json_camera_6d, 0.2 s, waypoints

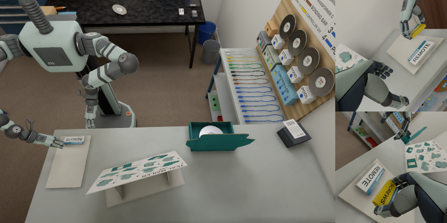R -628 179 972, 0 49 87, 99 9 -5, 65, tips 14 4 105, 17 82 106, 3 82 105, -11 81 102. L -435 50 1000, -10 51 85, 8 -85 52, 65, tips 13 -1 104, 18 -78 105, 3 -78 105, -10 -79 102. Base. Camera 1874, 0 -50 -86
{"right": {"position": [-0.628, 0.179, 0.972], "rotation": [0.102, -0.866, 0.490, 0.995, 0.090, -0.049], "gripper": 0.065, "thumb": [0.014, 0.004, 0.105], "index": [0.017, 0.082, 0.106], "middle": [0.003, 0.082, 0.105], "ring": [-0.011, 0.081, 0.102]}, "left": {"position": [-0.435, 0.050, 1.000], "rotation": [-0.991, -0.125, -0.046, 0.084, -0.852, 0.517], "gripper": 0.065, "thumb": [0.013, -0.001, 0.104], "index": [0.018, -0.078, 0.105], "middle": [0.003, -0.078, 0.105], "ring": [-0.010, -0.079, 0.102]}, "base": [0.000, 0.000, 0.000]}

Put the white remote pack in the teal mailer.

{"right": {"position": [-0.681, 0.133, 0.974], "rotation": [0.171, -0.874, 0.454, 0.985, 0.148, -0.088], "gripper": 0.051, "thumb": [0.014, 0.026, 0.103], "index": [0.017, 0.069, 0.108], "middle": [0.004, 0.078, 0.105], "ring": [-0.010, 0.076, 0.102]}, "left": {"position": [-0.451, 0.059, 0.997], "rotation": [-0.992, -0.114, -0.044, 0.075, -0.852, 0.518], "gripper": 0.065, "thumb": [0.013, 0.000, 0.104], "index": [0.017, -0.078, 0.105], "middle": [0.004, -0.078, 0.105], "ring": [-0.010, -0.079, 0.102]}, "base": [0.000, 0.000, 0.000]}
